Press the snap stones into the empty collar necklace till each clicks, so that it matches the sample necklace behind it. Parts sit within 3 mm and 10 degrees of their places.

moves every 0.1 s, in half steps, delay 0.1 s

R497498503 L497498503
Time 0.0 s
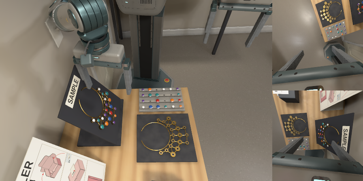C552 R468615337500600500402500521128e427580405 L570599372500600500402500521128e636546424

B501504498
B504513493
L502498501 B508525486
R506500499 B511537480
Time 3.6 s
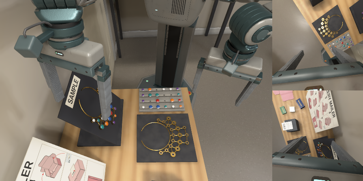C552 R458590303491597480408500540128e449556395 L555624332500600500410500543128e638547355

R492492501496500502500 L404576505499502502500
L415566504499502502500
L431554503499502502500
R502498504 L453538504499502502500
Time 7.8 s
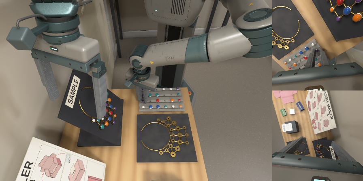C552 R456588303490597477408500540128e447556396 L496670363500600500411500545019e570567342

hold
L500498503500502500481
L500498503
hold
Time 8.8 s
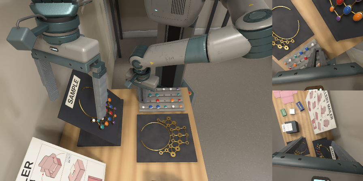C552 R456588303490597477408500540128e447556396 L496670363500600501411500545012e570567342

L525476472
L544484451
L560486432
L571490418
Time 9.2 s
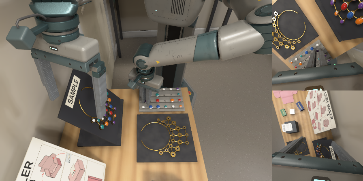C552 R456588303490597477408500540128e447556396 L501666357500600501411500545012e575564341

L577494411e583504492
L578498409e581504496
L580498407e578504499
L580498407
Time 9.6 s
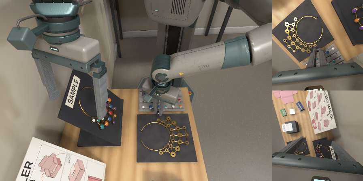C552 R457588303490597477408500540128e447556396 L514665341500600501411499545012e591564340

L580498407
L580498407
L578500409
L568504421e543514504
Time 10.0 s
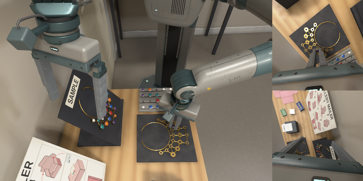C552 R457588303490597477408500540128e447556396 L528665325500600501411499545012e604566340

L557510435e529512503
L538510456
L525508472
L513504487
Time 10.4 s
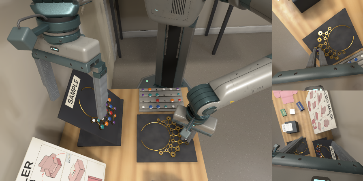C552 R457588303490597477408500540128e447556396 L537667313500600501411499545012e612568341

hold
hold
hold
L501496498
L504496495
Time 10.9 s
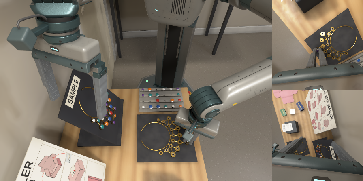C552 R457588303490597477408500540128e447556396 L539668312500600500411500545012e613568341

hold
hold
hold
hold
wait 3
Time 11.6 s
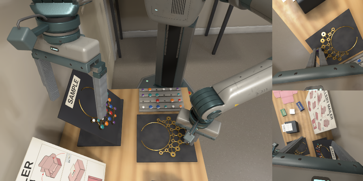C552 R457588303490597477408500540128e447556396 L539668311500600500411500545012e613569341

L496508505
L494516508
L495522506497498500500
L496518505
L499512504
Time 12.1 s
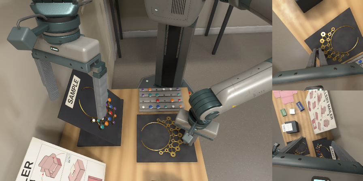C552 R457588303490597477408500540128e447556396 L539670312500600500411500545012e612570341

L499504504500500500500
hold
hold
L499510504
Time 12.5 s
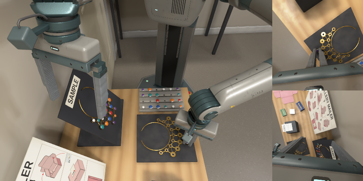C552 R457588303490597477408500540128e447556396 L539671312500600499411500545012e612570341

L499518504
hold
hold
R499500502 L499508504
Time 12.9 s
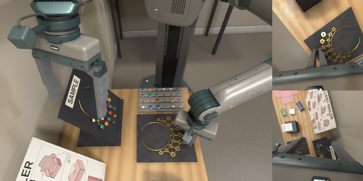C552 R457588303490597477408500540128e447556396 L539672312500600499410500545012e612571341

L499500504
L499498504
hold
hold
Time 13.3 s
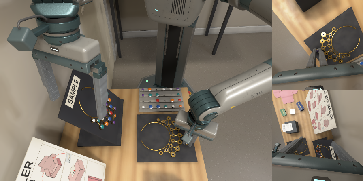C552 R457588303490597477408500540128e447556396 L539672312500600500410500545012e612571341

hold
hold
hold
L497494503
L497490503
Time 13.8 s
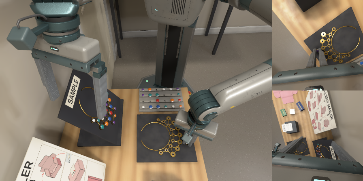C552 R457588303490597477408500540128e447555396 L539672312500600500411500545012e612571341

L499488502
hold
hold
hold
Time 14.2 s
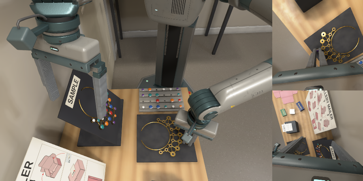C552 R457588303490597477408500540128e447555396 L538671312500600500411500545012e612570341

hold
L500502503
L499506504
L499506504
L497502503500500500510
L499498502500500500506
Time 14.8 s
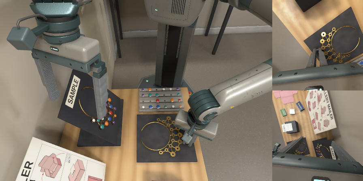C552 R457588303490597477408500540128e447555396 L539672312500600500411500545012e612571341

hold
L500486503
L499476507500502500500e499486502
L497472520500506500500
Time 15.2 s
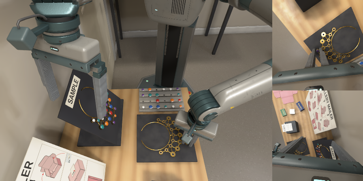C552 R457588303490597477408500540128e447555396 L539671312500600500411500545018e612571341

L493476541500510500500
L489482565500512500500
L486486584500512500506
L484490600500512500500e492486501
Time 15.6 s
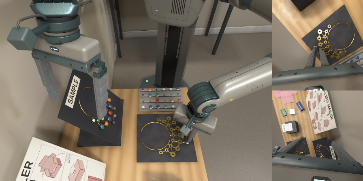C552 R457588303490597477408500540128e447555396 L537667319500600500413500550018e614567342

L482492609500512500500
L480496615500514500500
L480496617501514498500
L478496616501514498500
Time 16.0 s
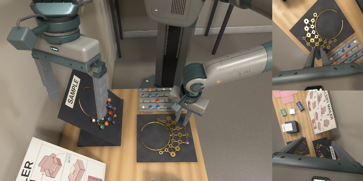C552 R457588303490597477408500540128e447556396 L534666337500600499417500556024e612565342

L481498613501512498500e461496494
L483504601502512501500e463496496
L486510584502512501500
L491510559502512501500
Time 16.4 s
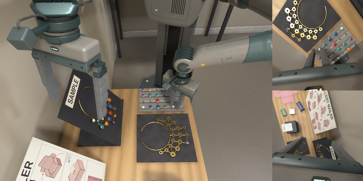C552 R457588303490597477408500540128e447556396 L531667356500600499422501563024e606563341

L493508541
L495504522
L498500512501502498500
hold
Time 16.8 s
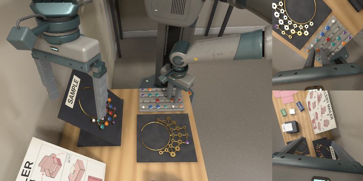C552 R457588303490597477408500540128e448556396 L530668362500600499425500566024e603564340

hold
hold
L499510502
L499520502
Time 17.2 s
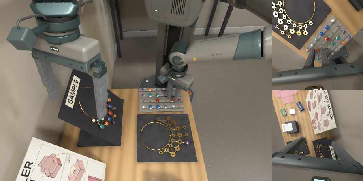C552 R457588303490597477408500540128e448556396 L530669362500600500425500566024e603564340

L500520503
hold
hold
hold
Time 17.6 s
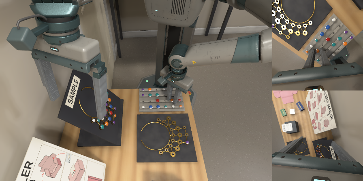C552 R457588303490597477408500540128e448556396 L530671362500600500425500566024e602566340

L500498503499500502477
hold
hold
hold
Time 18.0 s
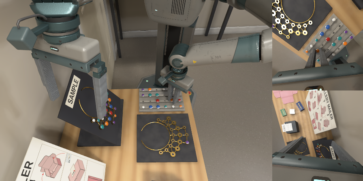C552 R457588303490597477408500540128e447556396 L530671362500600500425500566017e603566340

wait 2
L499484502
L498472499
L498470483
L499476463
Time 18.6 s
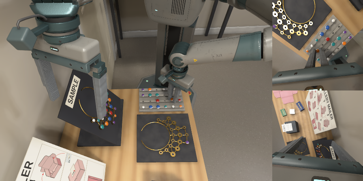C552 R457588303490597477408500540128e448556396 L530669362500600499425500566017e603565340

L497482433
L497486411e513496503
L497492392e510504500
L496496384e501510498
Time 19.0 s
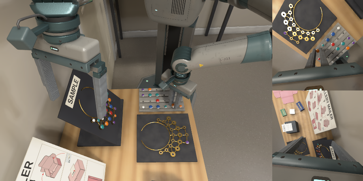C552 R457588303490597477408500540128e447556396 L529666347500600500425500566017e607564341

L495498378e497512497
L497498377
L495498375
L495498378
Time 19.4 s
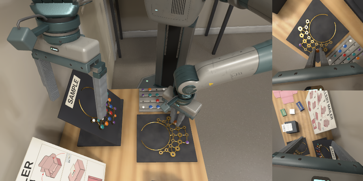C552 R457588303490597477408500540128e447556396 L529666328500600500425500566017e607565341

L496504394
L496510412
L498512439e471520495
L497508462
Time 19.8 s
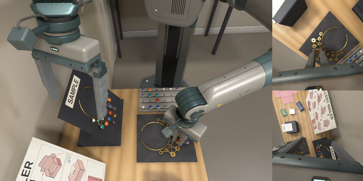C552 R457588303490597477408500540128e447556396 L528667310500600500425499566017e604570340

L498502483
hold
hold
hold
L499508502
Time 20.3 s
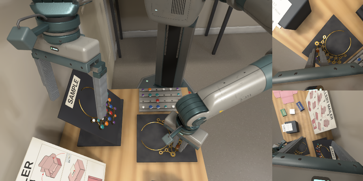C552 R457588303490597477408500540128e447556396 L528668306500600500425500566017e602571339

L499516502
L499522502
L499518502
L500512503
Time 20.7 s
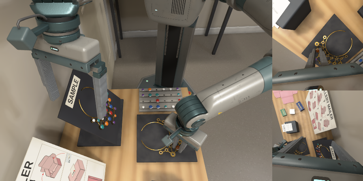C552 R457588303490597477408500540128e447556396 L528671306500600500425500566017e601573339

hold
hold
L501504506501500498500
hold
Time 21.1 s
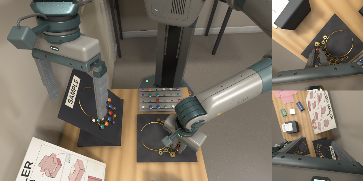C552 R457588303490597477408500540128e447555396 L528671306499600499425500566017e601573339

hold
L501512506
L502518504
hold
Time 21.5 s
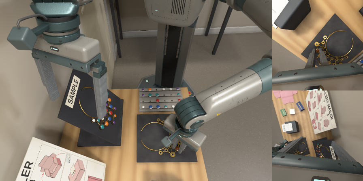C552 R457588303490597477408500540128e447555396 L528672306500600499425500566017e601573339

hold
L501508506
L501502506
L501500506
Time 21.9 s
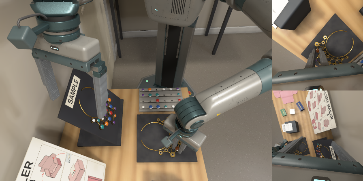C552 R457588303490597477408500540128e448556396 L528672306500600499425500566017e601573339

hold
hold
L501500506500500500510
L501500506500500500505
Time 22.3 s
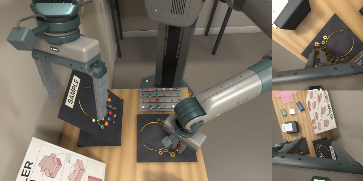C552 R457588303490597477408500540128e447556396 L528672306500600499425500566017e601573339

hold
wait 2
L500498503
L500496503
L500486503
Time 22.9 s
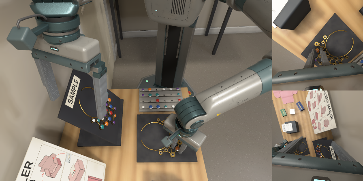C552 R457588303490597477408500540128e447555396 L528672306500600499425500566022e601573339

L498476506
L491472521500502500500e492482501
L485478542500504500500
L473482568500506500500
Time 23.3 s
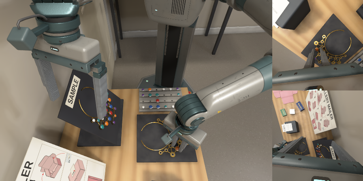C552 R457588303490597477408500540128e447555396 L528669308500600500426500567022e602571339

L467484589500506500503
L460488607500506500500
L457492617501506498500e469484501
L455494623501506498500e459484500
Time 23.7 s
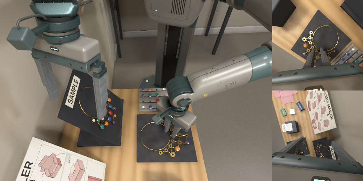C552 R457588303490597477408500540128e447555396 L522667323500600499428500569025e600568340

L455496623501506498500e453484501
L455496623502506501500
L454496625502506501500
L455498623502506501500
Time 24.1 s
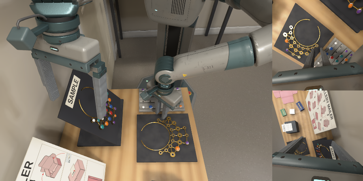C552 R456588303490597477408500540128e447556396 L514666344500600499431500572025e593564340

L456500621501506498500
L462506608501506498500e432502505
L467508589501506498500e437506505
L477510564e452506505
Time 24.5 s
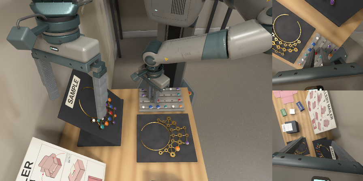C552 R456588303490597477408500540128e448555396 L507667364500600499433501574025e581564341

L485508542502504501500
L494504523
hold
hold
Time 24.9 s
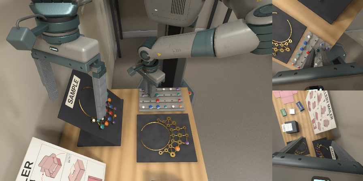C552 R456588303490597477408500540128e447556396 L504668370500600500435500576025e575564341

hold
L499508502
L500518500
L502518501
hold
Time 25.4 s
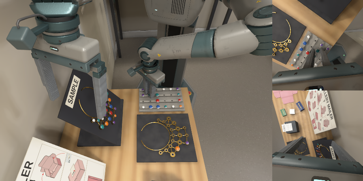C552 R456588303490597477408500540128e447555396 L504670371500600500435500576025e574566341

hold
hold
L500498503500500500476
hold
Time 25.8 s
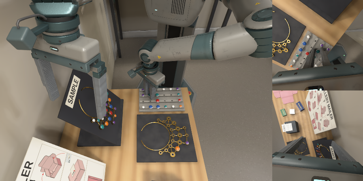C552 R456588303490597477408500540128e447555396 L504671371500600500435500576025e574566341

hold
hold
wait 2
L500486503
L501474498
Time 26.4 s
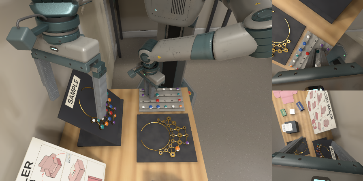C552 R456588303490597477408500540128e447555396 L504671371500600500435500576017e575566341

L505470481
L511476460
L520484431
L524486406e551498495
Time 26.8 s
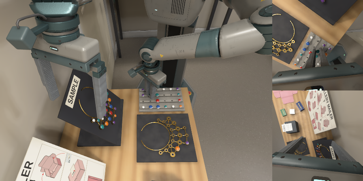C552 R456588303490597477408500540128e447555396 L505667366500600500435500576017e577564341

L529490387e556504494
L532494377497500500500e552506496
L536498372e549512496
L536498370
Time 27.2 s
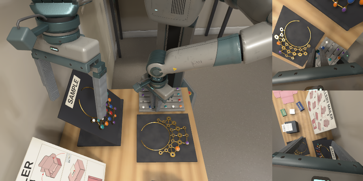C552 R456588303490597477408500540128e447556396 L510665346500600501435499576017e587564340

L534496368
L534498368
L534500371
L533502373e498526496
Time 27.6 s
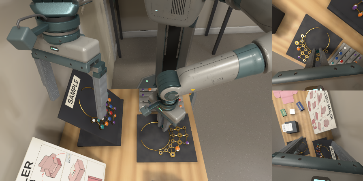C552 R457588303490597477408500540128e447556396 L516665323500600501435499576017e594567339

L529504387e490522497
L524508409
L516510439
L509506461
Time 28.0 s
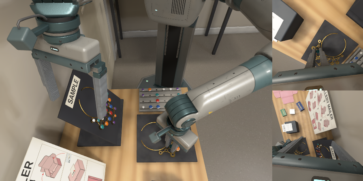C552 R457588303490597477408500540128e447556396 L522667302500600501435499576017e594572339

L505502481
hold
hold
hold
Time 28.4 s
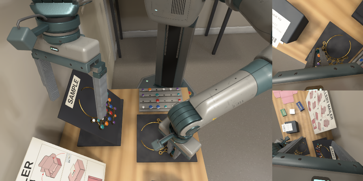C552 R457588303490597477408500540128e447556396 L522668300500600500435500576017e594573339

L499508502
L499516502
L497522503
L499520502
hold
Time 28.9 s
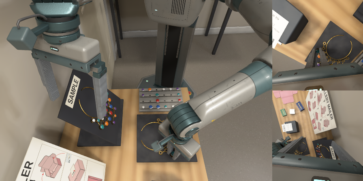C552 R457588303490597477408500540128e447556396 L522670300500600500435500576017e594574339

L500504503
hold
hold
L500512503
L500518503
